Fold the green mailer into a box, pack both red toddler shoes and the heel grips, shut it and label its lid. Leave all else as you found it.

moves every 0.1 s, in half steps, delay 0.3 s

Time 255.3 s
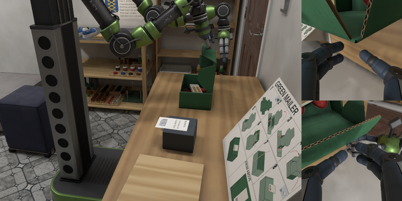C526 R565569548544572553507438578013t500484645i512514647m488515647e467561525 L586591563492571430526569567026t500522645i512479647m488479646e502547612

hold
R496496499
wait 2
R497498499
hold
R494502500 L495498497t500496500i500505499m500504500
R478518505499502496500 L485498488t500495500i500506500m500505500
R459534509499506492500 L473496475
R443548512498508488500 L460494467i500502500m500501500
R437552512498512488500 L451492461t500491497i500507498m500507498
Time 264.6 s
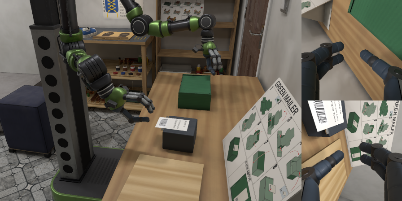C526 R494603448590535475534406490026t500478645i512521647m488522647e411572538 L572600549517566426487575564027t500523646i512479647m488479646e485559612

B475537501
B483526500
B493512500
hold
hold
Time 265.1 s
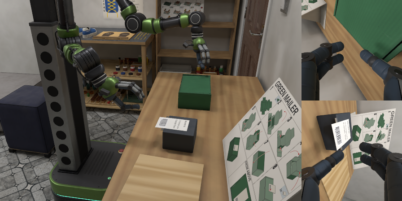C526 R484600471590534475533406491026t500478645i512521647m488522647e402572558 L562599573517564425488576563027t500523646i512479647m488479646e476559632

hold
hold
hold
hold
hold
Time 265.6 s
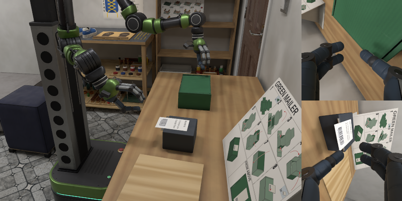C526 R485603468590535476534406490026t500478645i512521647m488522647e402572558 L564600569517566426487576564027t500523646i512479647m488479646e476559632

hold
hold
hold
hold
hold
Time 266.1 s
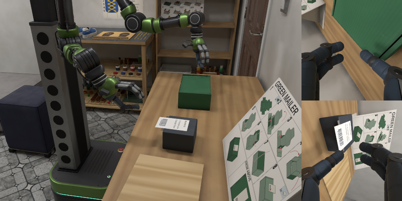C526 R485602469590535475534406491026t500478645i512521647m488522647e402572558 L563600570517565426487576564027t500523646i512479647m488479646e476559632

hold
R510528499
R522558495
R529586493
R529590493499500498500
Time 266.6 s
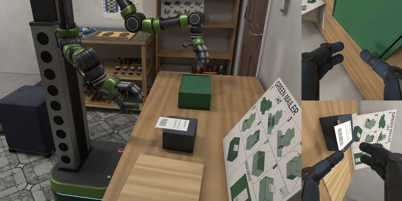C526 R485602469590535475534406491026t500478645i512521647m488522647e402572558 L563600571517565426487576564027t500523646i512479647m488479646e476559632

R522568497
R512540498
hold
hold
hold
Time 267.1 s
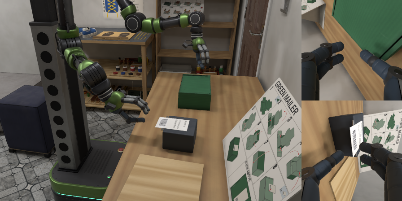C526 R490616468591534475533406491026t500478645i512521647m488522647e403573555 L563600570517565426487576564027t500523646i512479647m488479646e476559632

hold
R506500500
R514502498
R527506493
R539508489
R546508487
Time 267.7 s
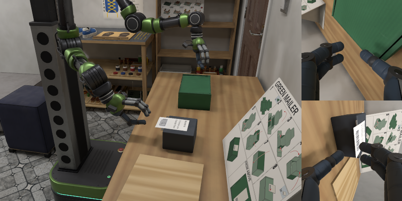C526 R491618468591534475533406491026t500478645i512521647m488522647e403573554 L563600570517565426487576564027t500523646i512479647m488479646e476559632

R547506489
R543504490
R537500492
R529500493
R522498495
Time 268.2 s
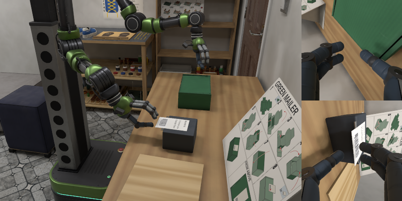C526 R499619465591534475533406491026t500478645i512521647m488522647e406574548 L563600570517565426487576564027t500523646i512479647m488479646e476559632

hold
hold
hold
hold
Rt500503501i500495500m500496500
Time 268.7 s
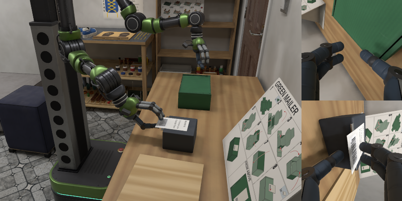C526 R504619464591534475533406491026t500478645i512521647m488522647e408574545 L563600570517565426487576564027t500523646i512479647m488479646e476559632

Rt500504501m500495500
Rt500504500i500494500
Rt500506500i500494500m500495500
Rt500506500i500494500m500495500
Rt500505500i500494500m500495500
Rt500505500i500494500m500495500
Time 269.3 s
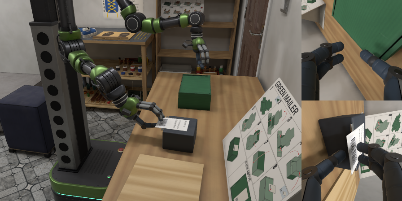C526 R504619464591534475533406491016t500482646i512515647m488517647e408574545 L563600570517565426487576564027t500523646i512479647m488479646e476559632

Rt500506500i500494500m500495500
Ri500494500m500495500
Rt500506500m500495500
Ri500499499m500495500
R500498500t500504498i500495498m500498499
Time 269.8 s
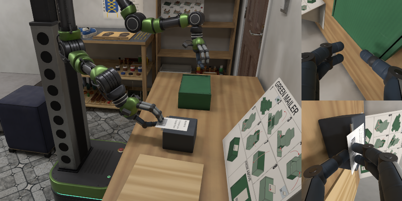C526 R504619464591534475533406491001t500491646i512508648m488509647e408574545 L563600570517565426487576564027t500523646i512479647m488479646e476559632

Rt500507496i500491496m500495497
Rt500511494i500488495m500492496
hold
Rm500493497
hold
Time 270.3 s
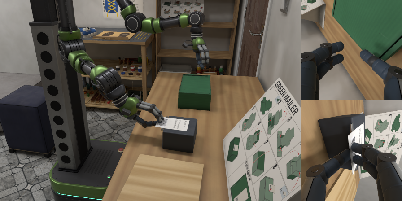C526 R504619464591534475533406491000t500492646i512507647m488507646e408574545 L563600570517565426487576564027t500523646i512479647m488479646e476559632

hold
hold
hold
hold
hold
hold
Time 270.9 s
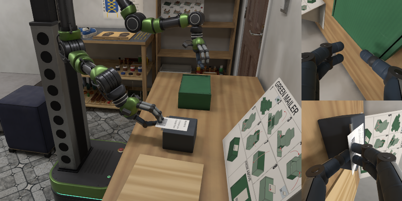C526 R504619464591534475533406491000t500493645i512507647m488507646e408574545 L563600570517565426487576564027t500523646i512479647m488479646e476559632

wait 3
R498496501
R496490501
R496482501
R494476502
R490472503
R485466505
R481462506
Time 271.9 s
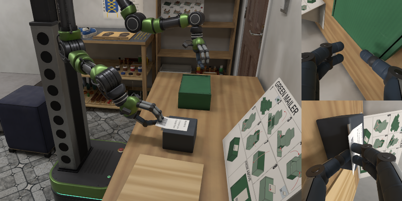C526 R504618464591534475533406491000t500493645i512506647m488507646e408574545 L563600570517565426487576564027t500523646i512479647m488479646e476559632

R477460507
R475460508
R473458509
R471456509t500505498i500493497m500495498
R471454509
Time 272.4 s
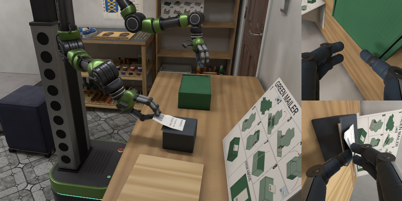C526 R500611465591534475533406491000t500494645i512506647m488507646e406574548 L563600570517565426487576564027t500523646i512479647m488479646e476559632

R470448510
R471442509
R473436509
R477436507
R481444506
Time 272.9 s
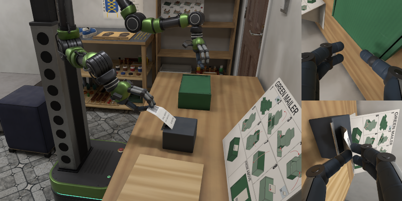C526 R495602466591534475533406491000t500493645i512506647m488507646e404573551 L563600570517565426487576564027t500523646i512479647m488479646e476559632

R485456505
R489472504
hold
R496492501
hold
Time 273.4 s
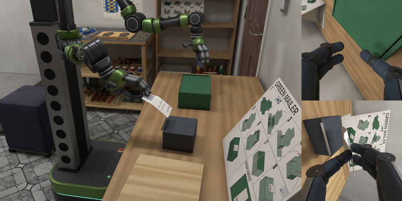C526 R492592467591534475533406491000t500493645i512506647m488507646e404573553 L563600570517565426487576564027t500523646i512479647m488479646e476559632

hold
hold
R506498513 L510508492
R515498527500498500500 L520516483
R531498549 L520516483
R543498568 L513510489
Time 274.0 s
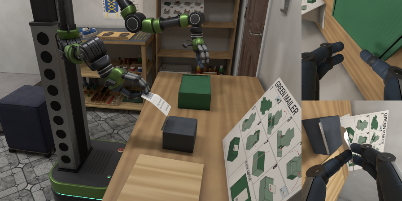C526 R492592467591534475533406491000t500493645i512506647m488507646e404573553 L563600570517565426487576564027t500523646i512479647m488479646e476559632

R553498584500498500500 L505502496499498498500
R557498591
R559496596499496498500
R561496596
R561498596499496498500
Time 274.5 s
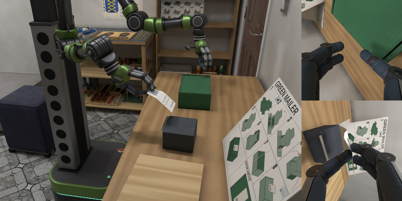C526 R499592478591535476533406491000t500493645i512506647m488507646e399573555 L566602568517565426487576564027t500523646i512479647m488479646e479557631

R561498596500496500500
R561498596500496500500
R561496596500496500500
R561496598
R561496598500496500500
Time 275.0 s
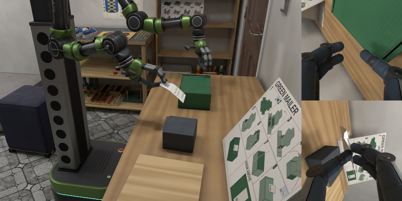C526 R511592495591534477533406492000t500493645i512506647m488507646e394572552 L566602568518565426487576564027t500523646i512479647m488479646e479557631

R561498598
R561498596500496500500
R561498596
R561498596502496499500
R561498596502496499500
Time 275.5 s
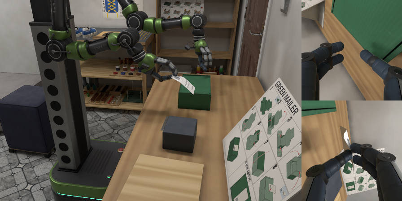C526 R523591513591535479534406493000t500493645i512506647m488507646e397573546 L566602568518565426487576564027t500523646i512479647m488479646e479557631

R561496596t500504498m500495497
R561496596500496500500
R560498594499496498500
R553504586
R545514572500496500500
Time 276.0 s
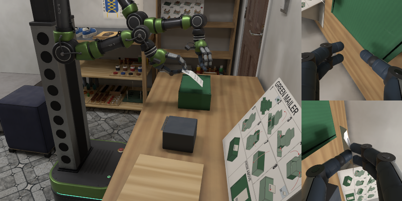C526 R535591531592534480534406493000t500493645i512506647m488507646e406574543 L566602568518565426487576564027t500523646i512479647m488479646e479557631

R529528549
R516540530
R504546513
R498544507
R494538502501500504500
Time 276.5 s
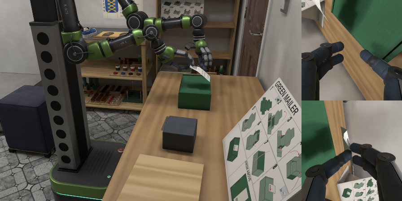C526 R544594545592534482534406494000t500493645i512506647m488507645e414574543 L566602568518565426487576564027t500523646i512479647m488479646e479557631

R490532501502500506500
R488528502503500510500
R486526502502500512500
R484526503502500514500
R484524503502500514500
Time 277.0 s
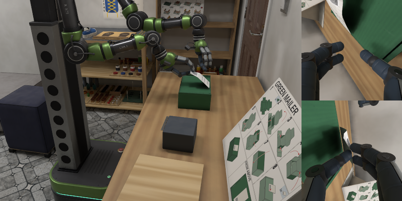C526 R544601546592536482535407493000t500493645i512506647m488507645e414574543 L566602568518565426487576564027t500523646i512479647m488479646e479557631

R484526503503500516500
R486524502503500516500 L497498499
R486524502504500518500 L496502487
R489524504504500520500 L493506471
R490520503504500520500 L488512443
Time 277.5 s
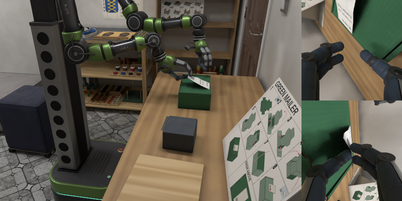C526 R541607547588544483544410492000t500493645i512506647m488507645e415574543 L566602568518565426487576564027t500523646i512479647m488479646e479557631

R492516502503500516500 L483518421
L480522406
L478524402
L481522418
L485524440
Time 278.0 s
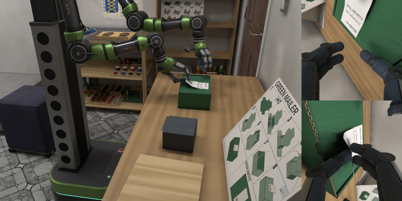C526 R540611547582555484554416490000t500493645i512506647m488506645e418574543 L565605560518565426487576564027t500523646i512479647m488479646e479556626

L491522467
L495522485
L496516495
L497512499
hold
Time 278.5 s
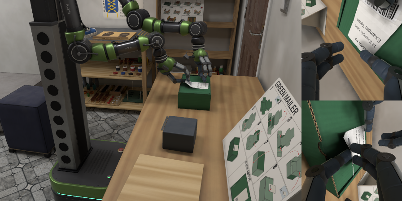C526 R539612547582556484555417489000t500493645i512506647m488506645e418574544 L562609546518565426487576564027t500523646i512479647m488479646e480553621

Lt500501500
hold
Ri500492496m500496498
Lt500503501
Lt500504501
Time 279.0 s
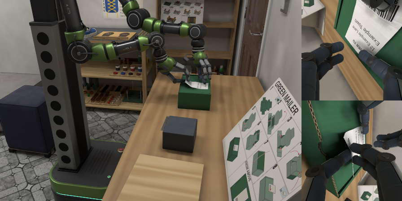C526 R539612547582556484555417489000t500493645i512506647m488506645e418574544 L562611546518565426487576564024t500520645i512479647m488479646e481552620

L498502501
L498508501t500505501
L496512501
L490516501t500506501
L484516503t500507502
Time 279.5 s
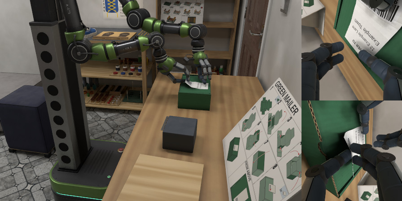C526 R539612547582556484555417489000t500493645i512505647m488506645e418574544 L562611546518565426487576564024t500520645i512479647m488479646e481552620

L476516504t500509503
L470516504
L466516505t500512504
L464518505t500514504
L466518507t500516504
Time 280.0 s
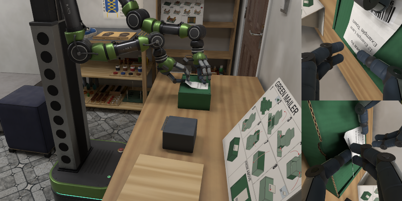C526 R539612547582556484555417489000t500493645i512505647m488506645e418574544 L561612546519565426488576564020t500516643i512479647m488479646e479554621

L466520507t500518504
L473520507t500519504
Lt500521504
Lt500522505
Lt500524505
